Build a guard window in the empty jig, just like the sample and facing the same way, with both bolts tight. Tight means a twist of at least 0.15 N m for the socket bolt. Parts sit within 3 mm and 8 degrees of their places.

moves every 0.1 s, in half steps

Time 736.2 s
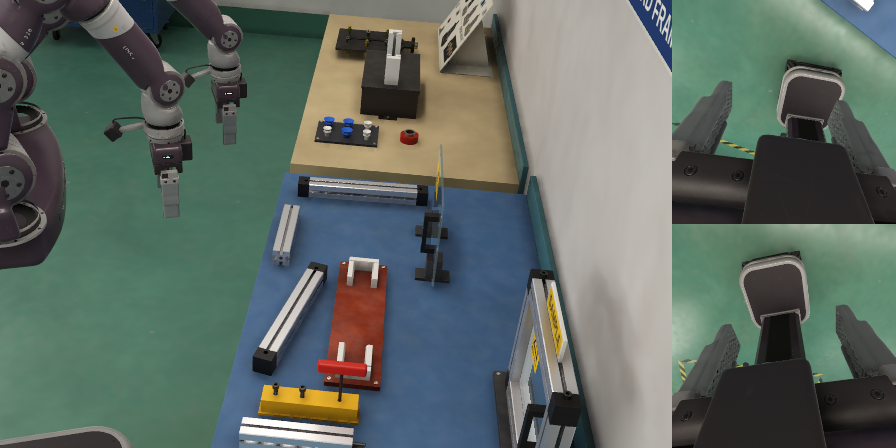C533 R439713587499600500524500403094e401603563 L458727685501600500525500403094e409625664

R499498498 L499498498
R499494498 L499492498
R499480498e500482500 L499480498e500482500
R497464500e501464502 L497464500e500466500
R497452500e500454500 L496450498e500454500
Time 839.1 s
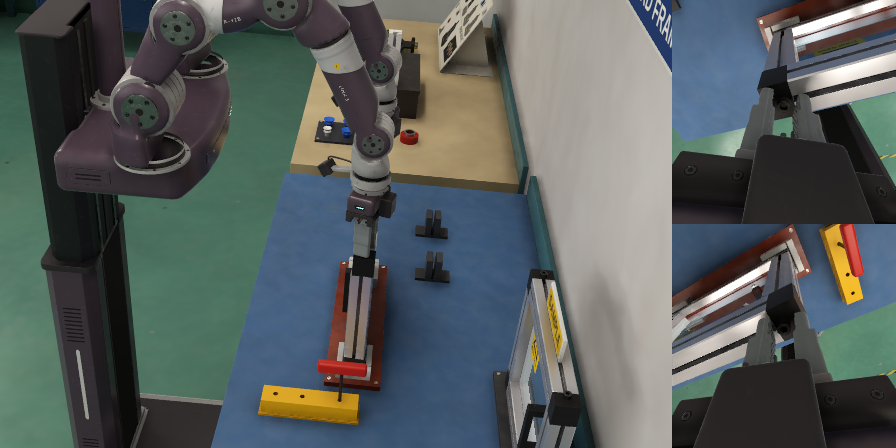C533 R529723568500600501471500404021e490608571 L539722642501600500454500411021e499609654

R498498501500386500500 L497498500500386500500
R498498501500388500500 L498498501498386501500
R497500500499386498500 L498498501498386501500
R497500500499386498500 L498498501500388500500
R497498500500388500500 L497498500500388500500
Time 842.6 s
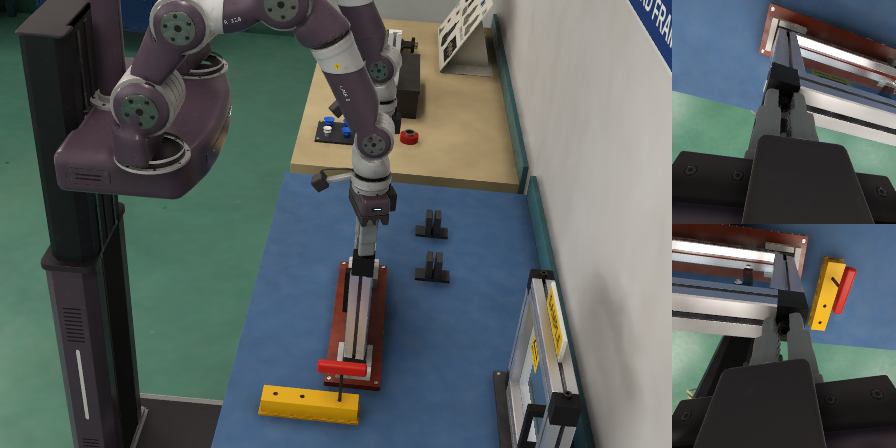C533 R529724568500600500509500400012e490608572 L539722642501600499491500400012e499609654

R496500501500614500500e500502500 L497500500500614500500e507498496
R498500501500614500500 L497500500500614500500
R498500501500612500500 L498500501500614500500
R498500501500612500500 L498500501500612500500
R497500500500614500500 L497500503500612500500
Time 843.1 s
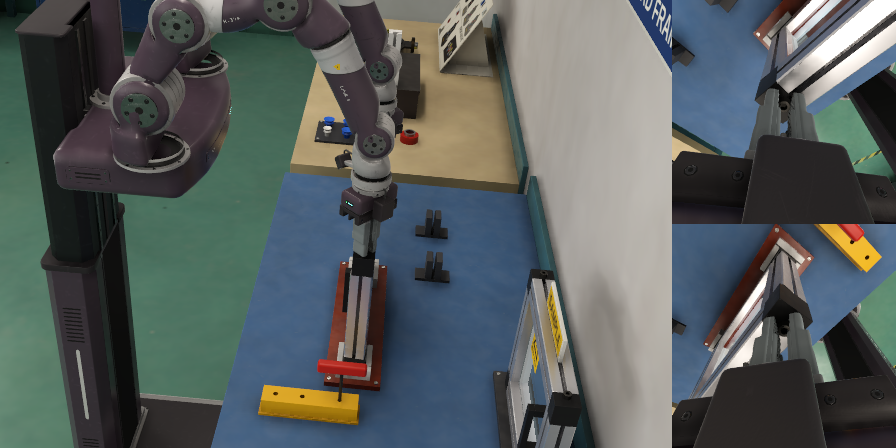C533 R529724568499600500419499442012e490608572 L539722642501600500409501458012e500609654

R498500501500614500500 L497500503500612500500
R497498503500612500500 L498500501500614500500
R497498503500612500500 L498500501502614499500
R497498503500614500500 L498500501502614499500
R498498501500614500500 L498500501500612500500
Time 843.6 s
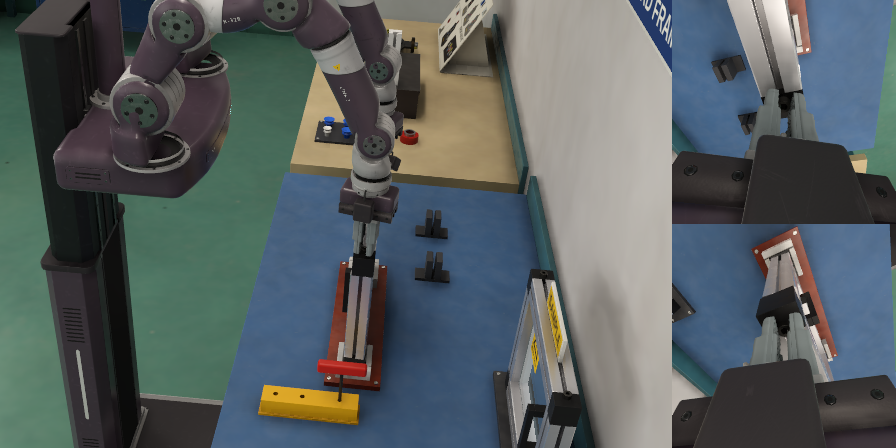C533 R529724568499600500409499542012e490608572 L539722642501600500418501557012e500609654

R498498501500612500500 L498500501500612500500
R498498501500614500500 L497500503500614500500
R498498501500614500500 L497500503500614500500
R498498501500606500510 L498500501500606500510
R498498501500566500509 L498500501500566500509
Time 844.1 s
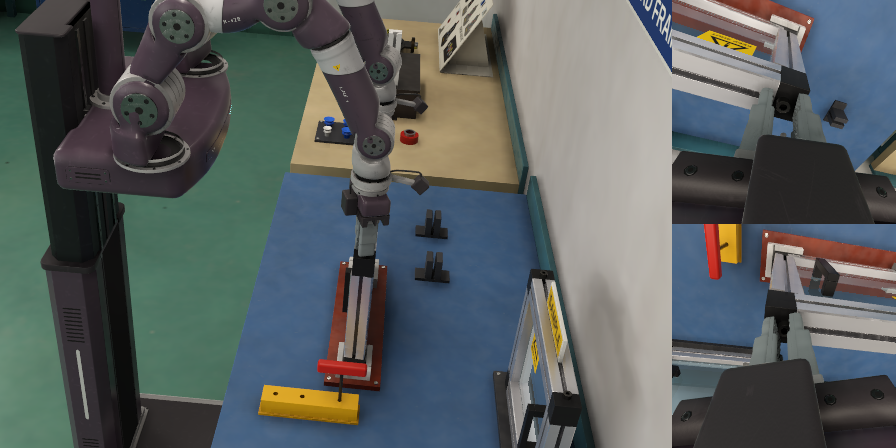C533 R529724568499600501484499599022e490608571 L539723642501600500503500600022e500609654

R498498501499516498500 L498498501500516500500
R497498500499456498500 L498498501500456500500
R496498501500410500500 L497498500500410500500
R496498501498390501500 L497498500500390500500
R498498501500388500500 L498498501500386500500
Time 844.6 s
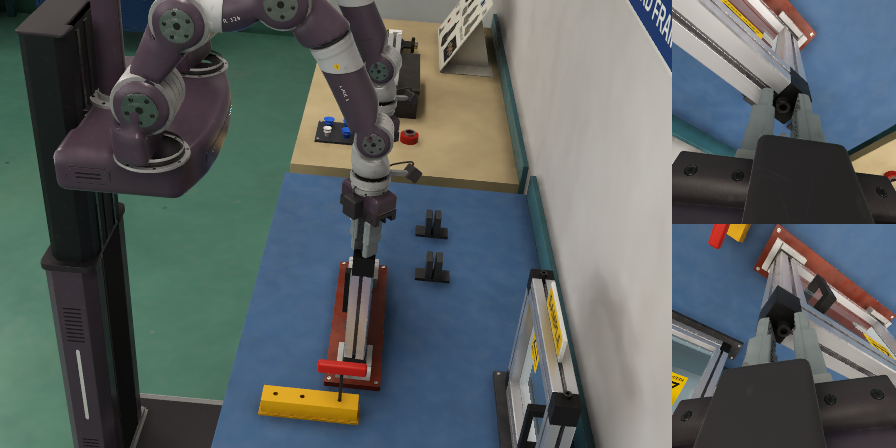C533 R529724568499600500431500573021e490608572 L539723642501600500446501584021e500609654

R498498501500388500500 L498498501500386500500
R498500501500386500500 L498498501500386500500
R498500501500386500500 L497498500502388499500
R497498500500386500500 L497498500502388499500
R497498500500386500500 L497500500500388500500
